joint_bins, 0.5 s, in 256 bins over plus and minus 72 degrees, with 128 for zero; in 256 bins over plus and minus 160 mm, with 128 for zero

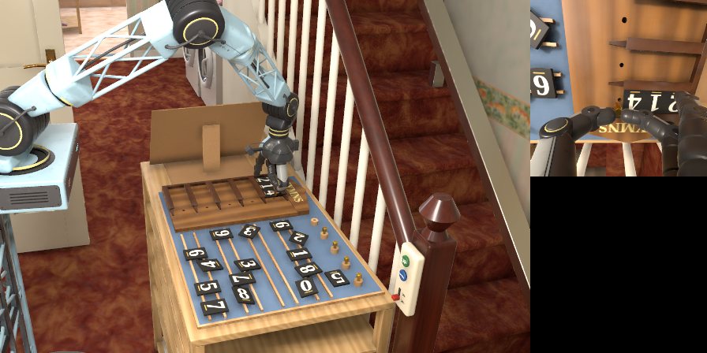R joints 11 55 37 95 -41 43 -52, 745 190 72, 0 5 -100, -12 99 5, 6, tips 0 -16 158, 30 99 175, 0 13 160, -30 95 176. Torso joints 638. Camera 387 -1372 936, 18 87 -46, 98 -19 3

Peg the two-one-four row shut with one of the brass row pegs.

126 130 127 128 127 126 129 0 128 128 128 128 128 128 128 128 128 128 128 128 128
